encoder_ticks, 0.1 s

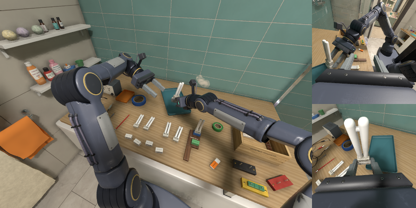R joints -18 53 34 79 -45 20 11, 547 237 179, 40 73 -56, 83 -54 -11, 39. L joints 29 17 3 76 42 110 -104, 416 280 301, -5 -93 -38, -99 0 14, 60. Torso joints 400. Camera 42 48 630, 61 40 -68, 55 -84 0
1845,2647,2436,2944,1532,2270,2175,39,2381,2242,2077,2908,2527,3303,867,60,400

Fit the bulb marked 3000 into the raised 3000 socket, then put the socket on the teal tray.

1726,2686,2297,2830,1527,2313,2283,29,2381,2242,2078,2908,2527,3303,868,60,400
